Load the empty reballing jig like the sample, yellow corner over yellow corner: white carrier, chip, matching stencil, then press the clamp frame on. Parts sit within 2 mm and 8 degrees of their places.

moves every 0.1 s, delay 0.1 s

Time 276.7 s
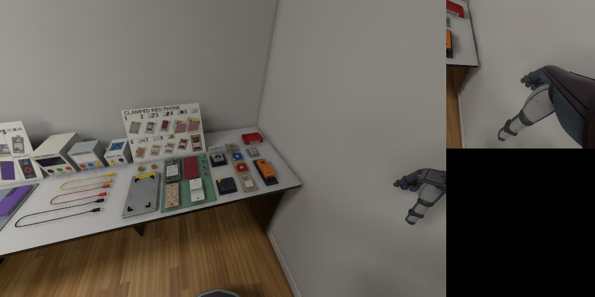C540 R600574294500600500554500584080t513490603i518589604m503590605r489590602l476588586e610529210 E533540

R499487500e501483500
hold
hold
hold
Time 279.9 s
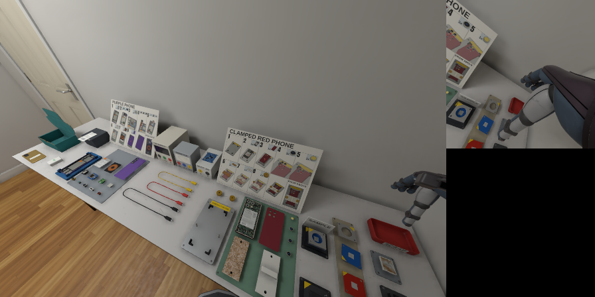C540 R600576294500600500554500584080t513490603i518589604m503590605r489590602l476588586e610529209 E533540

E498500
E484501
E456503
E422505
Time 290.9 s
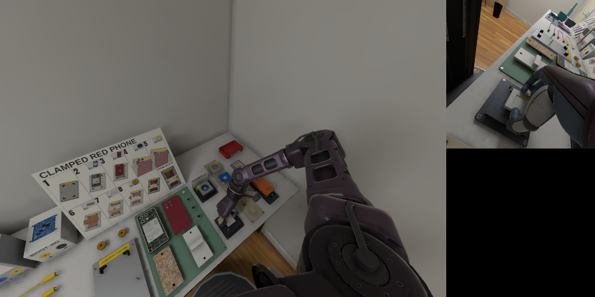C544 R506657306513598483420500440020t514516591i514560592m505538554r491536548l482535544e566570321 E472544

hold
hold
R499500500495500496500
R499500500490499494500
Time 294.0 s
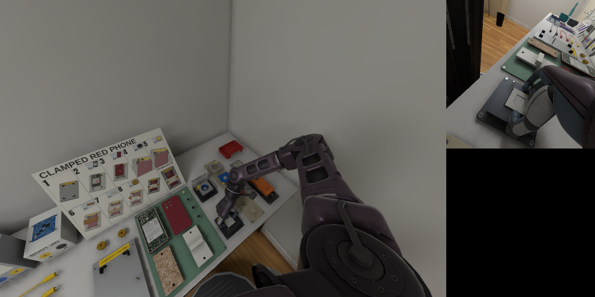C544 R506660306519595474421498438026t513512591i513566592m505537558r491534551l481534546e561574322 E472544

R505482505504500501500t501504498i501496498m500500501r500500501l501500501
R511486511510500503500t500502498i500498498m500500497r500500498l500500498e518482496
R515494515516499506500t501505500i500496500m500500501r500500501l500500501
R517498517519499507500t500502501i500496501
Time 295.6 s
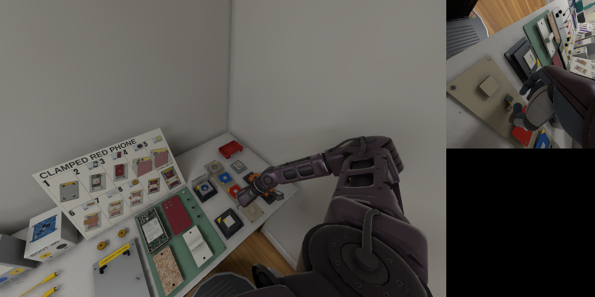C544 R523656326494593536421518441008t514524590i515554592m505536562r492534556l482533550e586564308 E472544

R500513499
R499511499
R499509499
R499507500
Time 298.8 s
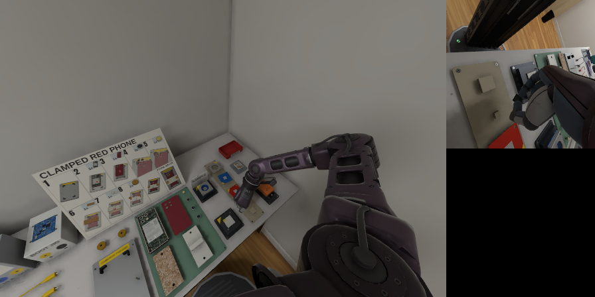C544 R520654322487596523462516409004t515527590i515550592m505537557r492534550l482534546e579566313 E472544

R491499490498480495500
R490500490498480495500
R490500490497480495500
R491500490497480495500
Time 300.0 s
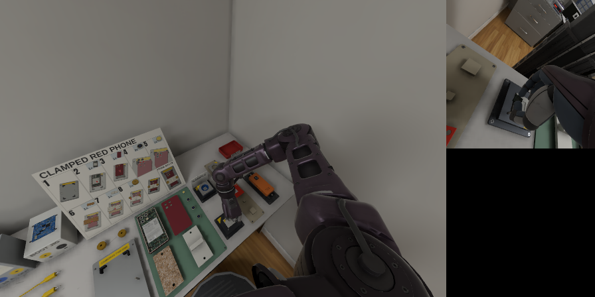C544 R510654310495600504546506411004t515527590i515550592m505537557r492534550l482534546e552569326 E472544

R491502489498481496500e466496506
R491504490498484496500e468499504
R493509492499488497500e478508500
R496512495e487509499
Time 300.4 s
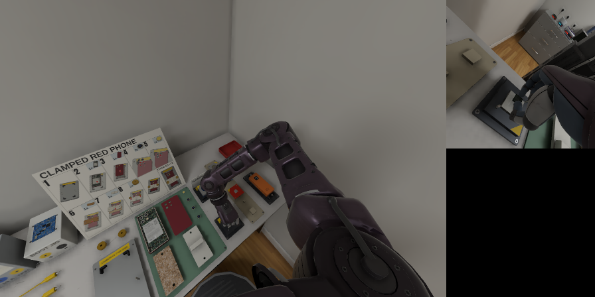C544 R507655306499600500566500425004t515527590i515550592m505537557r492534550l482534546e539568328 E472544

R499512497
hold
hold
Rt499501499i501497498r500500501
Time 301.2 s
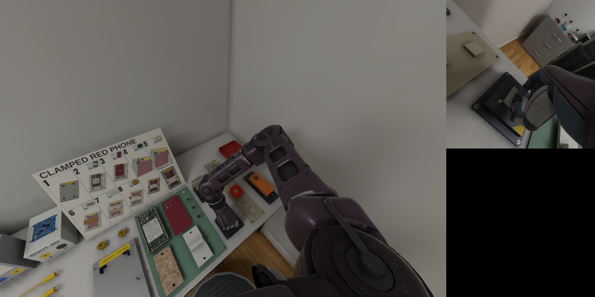C544 R506659305500600500568500427004t514526590i516549591m505537557r492534551l482534546e536571328 E472544

R499502499
hold
R500501499
R500501499
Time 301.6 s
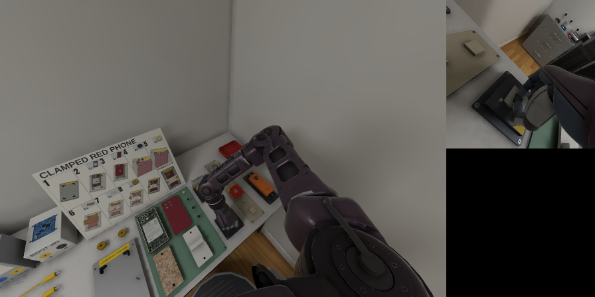C544 R506659306500600500568500427004t514526590i516549591m505537557r492534551l482534546e535572328 E472544

hold
R500500499
hold
hold
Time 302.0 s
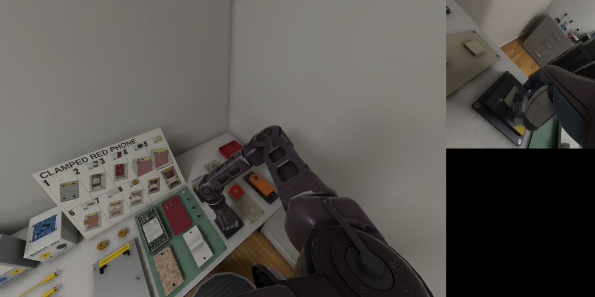C544 R506659306500600500568500427005t514526590i516549591m505537557r492534551l482534546e535572328 E472544

hold
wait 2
Ri500499499r500500499
R499500499500503500500
R500499499500508500500
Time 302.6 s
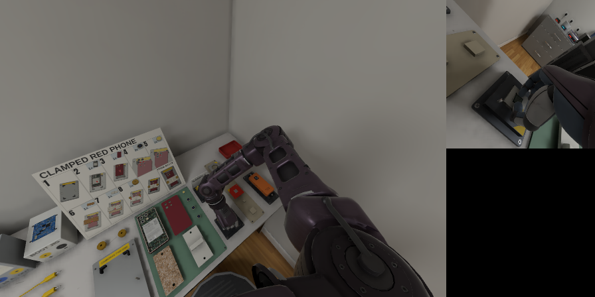C544 R506659306500600500568500427005t514526590i516549591m505537557r492534551l482534546e535572328 E472544

R500499499500508500500
R500500499
R499500499500501500500
R499500499
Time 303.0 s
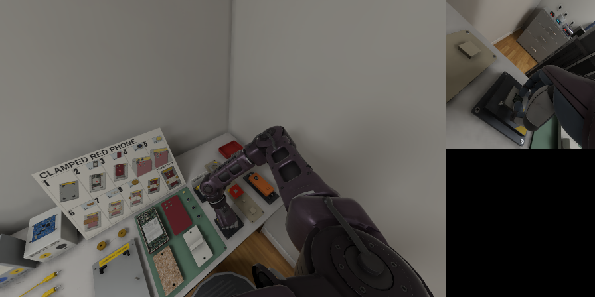C544 R506659305500600500562500422005t514526590i516549591m505537557r492534550l482534546e537572327 E472544

hold
Rt501503500i500498500
hold
Rt501502500i500499500
Rt500500499i500500499
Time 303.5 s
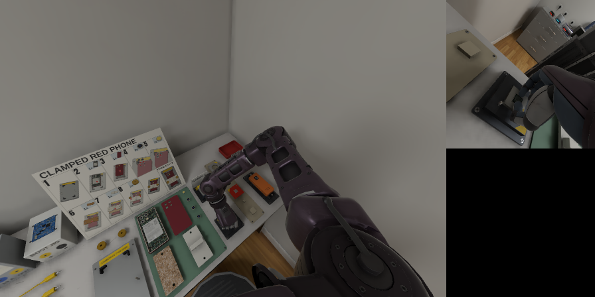C544 R506659305500600500562500421004t514526591i515550591m505537557r492534550l482534546e537572328 E472544

Rt499498499i500501499
Rt499497500i500503500
hold
Rt500499500m500500501r500500501l500500501
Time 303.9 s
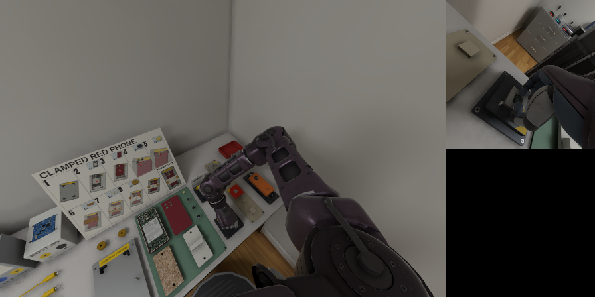C544 R506659305500600500562500421006t514525590i515551591m505537557r492534550l482534546e537572327 E472544

R499498499i500502500
R499492499m500500501
R499485499m500500502r500500502l500500501
R500479499i499501501m500499503l500500501
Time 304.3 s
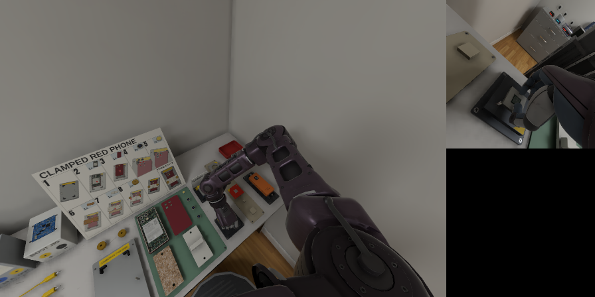C544 R506657305500600500562500422009t514524590i515553591m505537558r492534551l482534547e538571328 E472544

R500478499m500499503l500500501
R500485499t501500501m500500503r500500502l500500501
Rr500500502l501499502
hold
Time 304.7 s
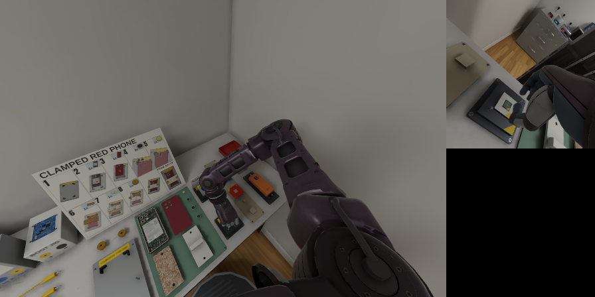C544 R506651306500600500562500421009t514524590i515554592m505536562r492534554l481534548e540567328 E472544

Rr500500501
hold
Rt500500501i500501502m500500501
Rt500494507i499509509m499501511
Rt500481513i500521513m498511529
Rt500471511i503529509m499536539
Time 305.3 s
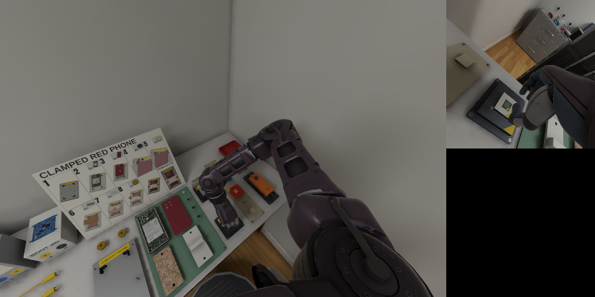C544 R506651305500600500562500421012t515523593i514558596m505536566r492534555l482533550e540567328 E472544

Rt498473505m500546529
Ri505512499m502536512
Rm502522501
hold
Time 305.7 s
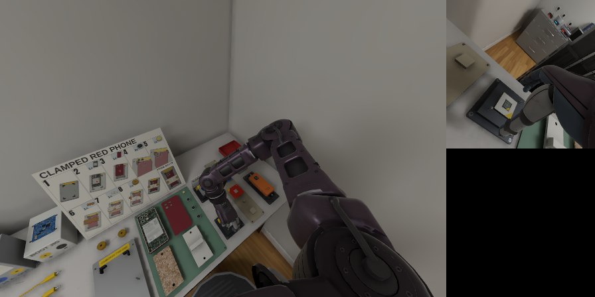C544 R506651305500600500562500421079t513491604i517587605m504580606r492534555l482533550e540567328 E472544

Rm500505500
hold
R499500502500503500500t500509501i501490501m500489500
R499500510500510500500
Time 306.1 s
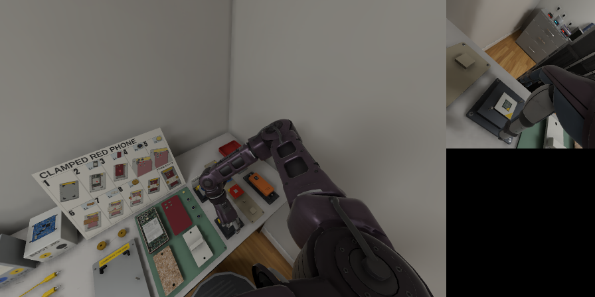C544 R506651306500600500562500421080t513490603i519588605m505589605r492534555l482533550e540567328 E472544

R498500517500516500500t500507501i500495500m500496500
R498500521500520500500m500499500e510498499
R498500522500521500500t500505500i500499500m500498500r500500499l500500499
R498500522500521500500t500502500m500499500r500499500l500500501
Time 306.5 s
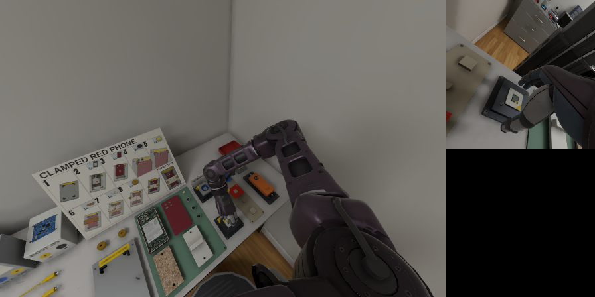C544 R505651313500600500543500410069t513499605i520580605m505581605r492534555l482533550e543567328 E472544

R498500522500521500500t500503500i500497500m500498500r500500499l500500499
R498500522500521500500t500499500i500499500m500499500r500500501l500500501
R498500523500521500500
R499500522500521500500
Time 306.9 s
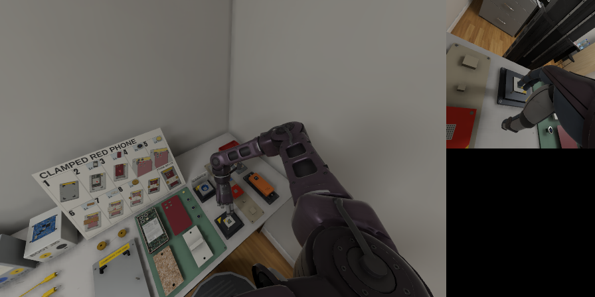C544 R505651322500600499515499401064t513501605i520578605m505578605r492534555l482533550e547568327 E472544

R498500523500521500500t500499500
R498500522500521500500e503501499
R498500522500521500500
R498500523501521500500
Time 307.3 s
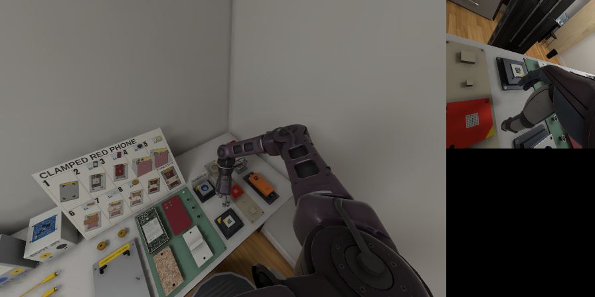C544 R504651331500600498485498401065t513500605i520578605m505578605r492534556l482533550e549569327 E472544

R498500522500521500500
R498500522500521501500
R498500522500521501500
R498500522501521500500
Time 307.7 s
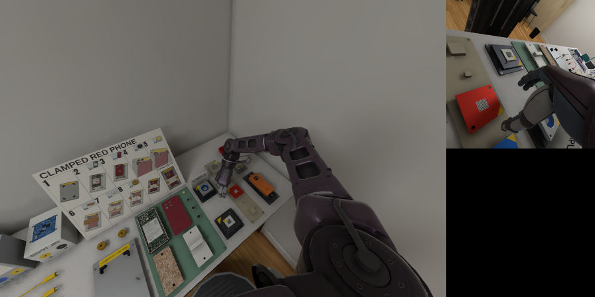C544 R503652340499600498457498410065t513500605i520578605m505578605r492534556l482533551e549571326 E472544

R498500522500521500500
R498500523500521500500e498502500
R498500522500521500500
R498499522500521500500
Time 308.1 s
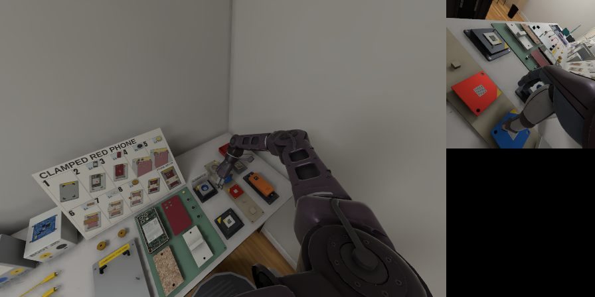C544 R502652350498600498433497426065t513500605i520578605m505578605r492534556l482533551e549573325 E472544

R498500521500521500500
R498500520501519500500
R498500516501515500500
R499499508500508500500
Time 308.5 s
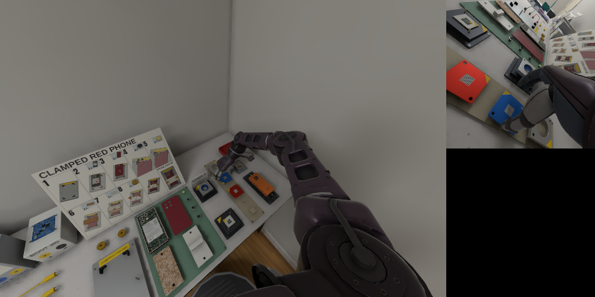C544 R502652359498600499415497447065t513500605i520578605m505578605r492534556l482533551e549574325 E472544

hold
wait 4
R500499498
hold
hold
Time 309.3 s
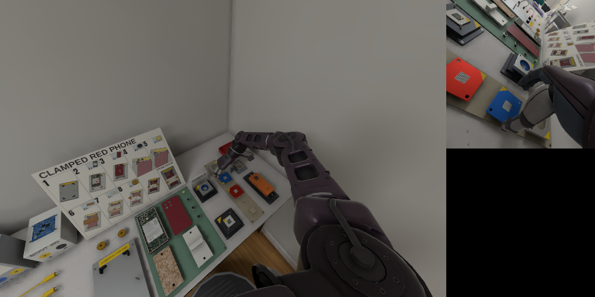C544 R502652360498600498413497450065t513500605i520578605m505578605r492534556l482533551e548575325 E472544

hold
Re502504498
Re504509496
Re505512495
Re504512495
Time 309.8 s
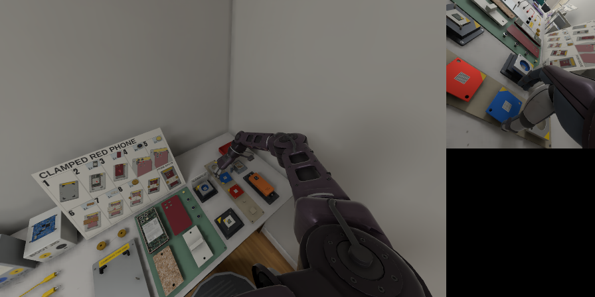C544 R502652360498600498413497450065t513500605i520578605m505578605r492534556l482533551e549576325 E472544

Re504512494
Re503513494
Re502513494
hold
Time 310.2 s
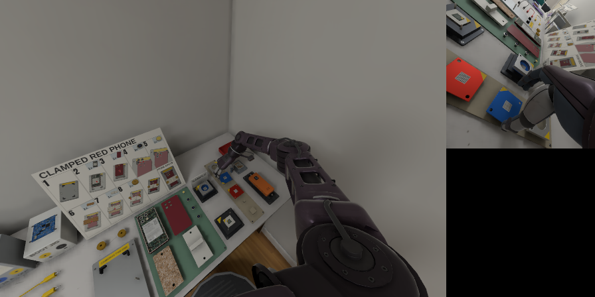C544 R502652360498600498413497450065t513500605i520578605m505578605r492534556l482533551e551581322 E472544

hold
hold
R500505499
R500511498
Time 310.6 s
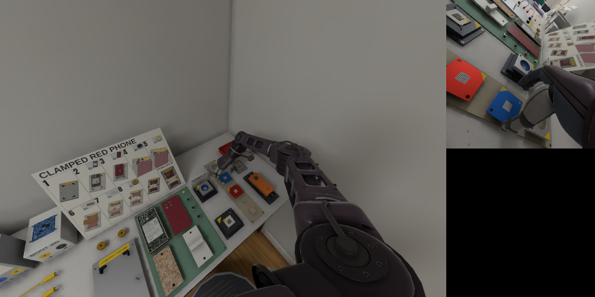C544 R502652360498600498413497450065t513500605i520578605m505578605r492534556l482533551e551583322 E472544

R500514498
R500514498
R500512499
R499508499
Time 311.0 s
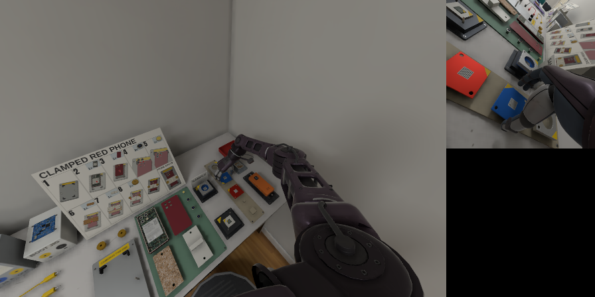C544 R502657360498600498413497450065t513500605i520578605m505578605r492534556l482533551e548586321 E472544

R499504499
hold
hold
Rt500504500i500495500m500495500
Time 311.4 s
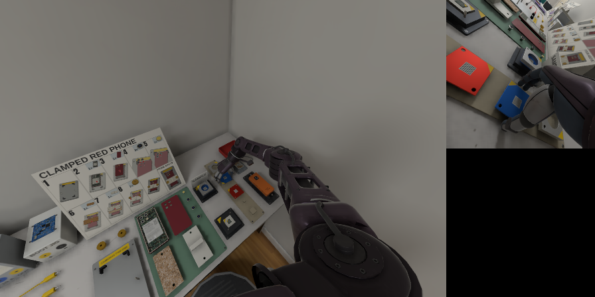C544 R502659360498600498413497450065t513500605i520578605m505578605r492534556l482533551e546587321 E472544

hold
Rt500504500i500495500m500495500
Rt500504500i500496500m500496500
Rt500504500
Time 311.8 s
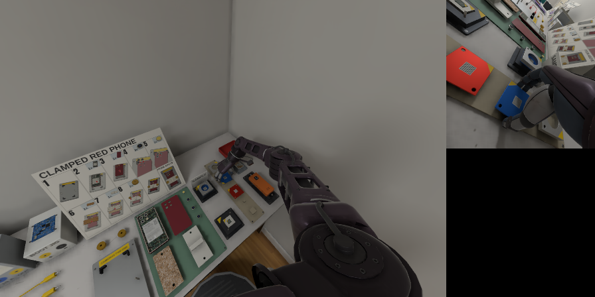C544 R502659360498600498413497450056t513504605i520573605m505573605r492534556l482533551e546587321 E472544

Rt500503500i500499500m500499500r500500499l500500499
Rr500500498l500500498
hold
Rt500504500i500498500m500498500r500500498l500500498
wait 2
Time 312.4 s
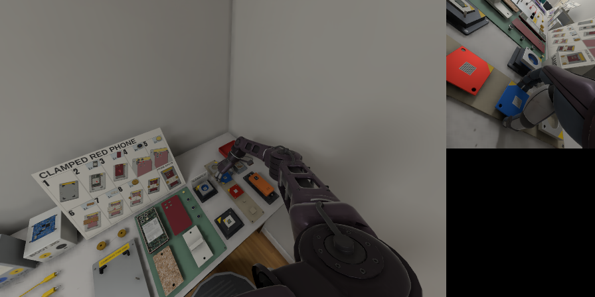C544 R502659360498600498413497450055t513505605i520573605m505573605r492534553l482533548e546587321 E472544

R500494499
R500489498501502500500
R500483495501507500500
R500480490500513500500t500503500i500497500m500497499r500501499l500501499
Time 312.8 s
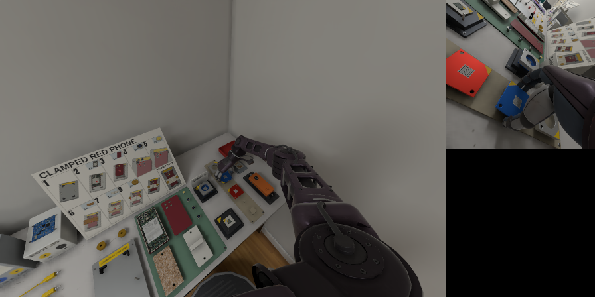C544 R502657359498600499412498452055t513505605i520573605m505573606r492534553l482533548e549586321 E472544

R501484482500518500500
R502491475500520500500
R502496471500521500500
R501498471500521501500
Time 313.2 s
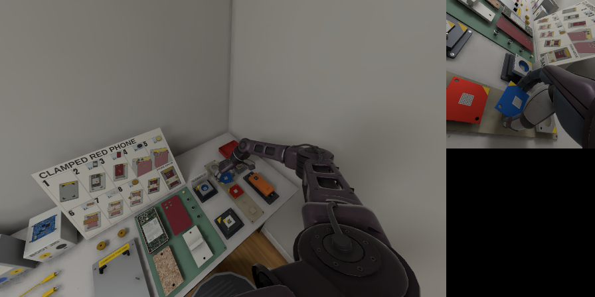C544 R503652353498600500403498475055t513504604i520572605m505572605r492535552l482534547e564582318 E472544

R501499470500521501500
R501500470499520500500
R501500470499520500500
R501499471499521500500
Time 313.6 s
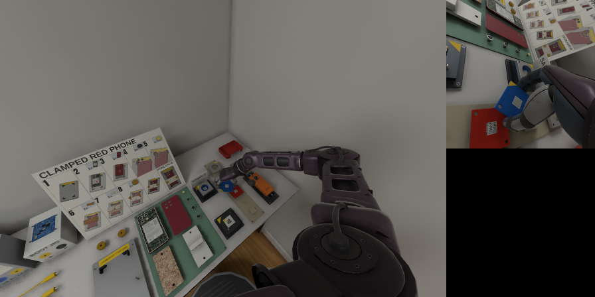C544 R504652341498600501400498503055t513504604i520572605m505572605r492535552l482534547e576577312 E472544

R500499470499521501500
R500500470499520501500
R500499470500521500500
R501499471500521500500
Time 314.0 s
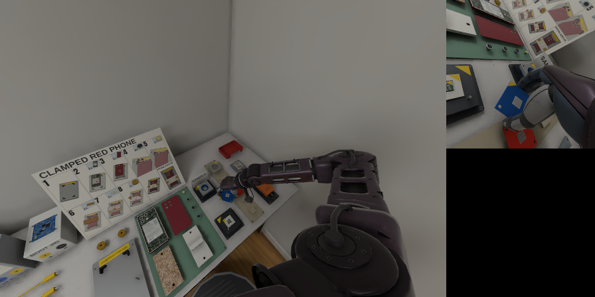C544 R504652330498600500405498530055t513504604i520572605m505572605r492535552l482534547e582575308 E472544

R501499472501522500500
R501500473501521500500
R501500473500521500500
R501500473500521500500
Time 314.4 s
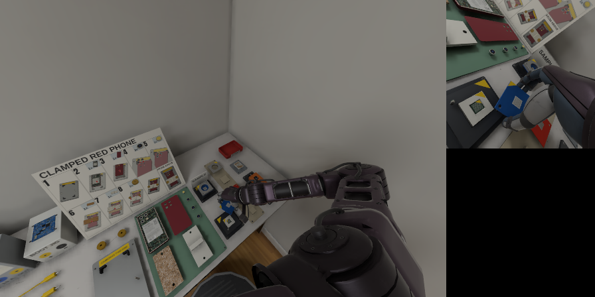C544 R505651319498600501417498556055t513504604i520572605m505572605r492535552l482534547e587580302 E472544

R501501472500521500500
R500502474500520500500
R500505479500514500500
R500508487500508500500
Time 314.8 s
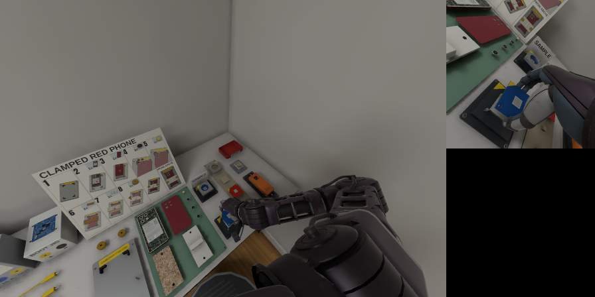C544 R506652308498600501436498577055t513504604i520572605m505572605r492535552l482534547e587588297 E472544

R500507494
hold
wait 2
Rt501504500i499499500m500499500
R499500500
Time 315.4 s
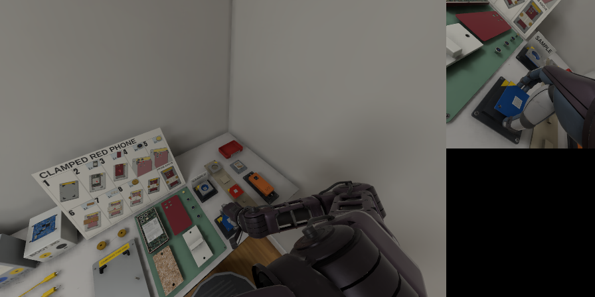C544 R506654306498600501439498579055t513504604i520572605m505572605r492535552l482534547e586591295 E472544

R499501501
hold
hold
hold
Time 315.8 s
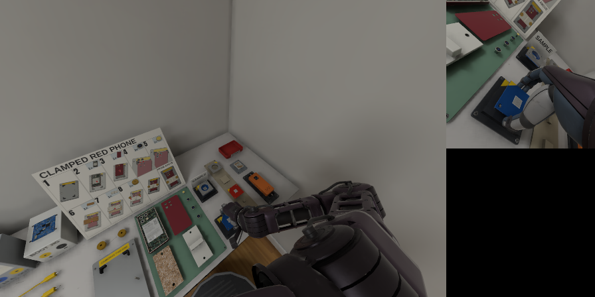C544 R506654306498600501439498579055t514505604i519572605m505572605r492535552l482534547e586591295 E472544

R499500500
R498500500
R498501500501499500500
R499502500t499504500i500498500
R499503500
R499504500
